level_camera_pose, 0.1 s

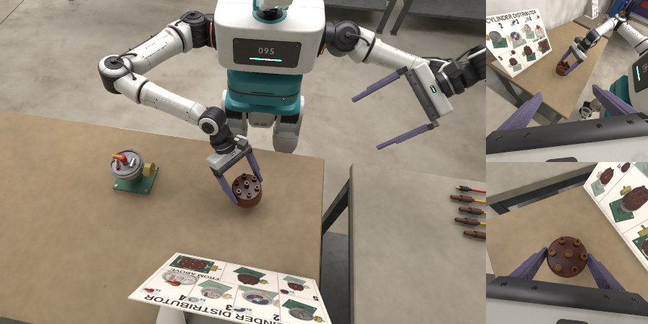R 8 832 387, 35 86 -37, -73 0 -69, 100. L 326 593 467, -76 64 -10, -40 -34 85, 128. Camera 903, 0 86 50, 100 0 0
R502708347535586463427500431100 L582648367424564490460466585128

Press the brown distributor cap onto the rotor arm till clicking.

R502702347535586463427500431090
